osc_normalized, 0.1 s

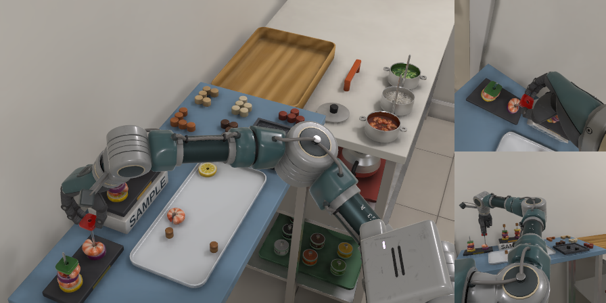R 680 2 117, 1 0 -100, 99 15 1, 28, tips 15 22 124, 24 65 125, 7 66 125, -10 42 57, -22 42 53. Base. Camera 27 513 957, 42 -64 -65, -83 -55 0

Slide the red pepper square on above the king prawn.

[0.001, 0.000, -0.070, 0.000, 0.000, 0.000, 0.72, 0.000, 0.000, 0.000, 0.000, 0.000, 0.000, 0.000, 0.000, 0.000, 0.000, 0.000, 0.000, 0.000, 0.000, 0.000, 0.000, 0.000, 0.000]
